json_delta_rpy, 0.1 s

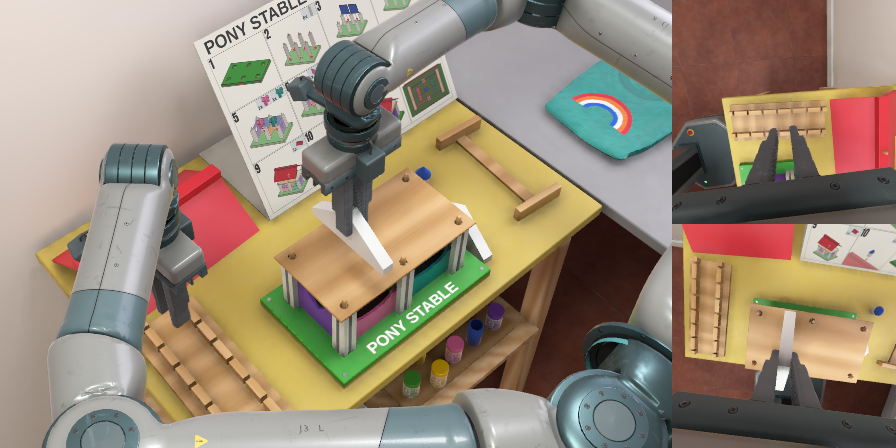R 526 93 937, 0 -1 -100, -6 -100 1, 17. L 599 351 912, 0 0 -100, 100 1 0, 20. Base. Camera -26 666 1908, 45 -44 -78, -70 -71 0

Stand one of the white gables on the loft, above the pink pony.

{"right": {"position": {"x": 1.2, "y": 11.2, "z": -5.2}, "rotation": {"roll": -0.2, "pitch": 0.1, "yaw": 0.0}, "grip": 0.00}}
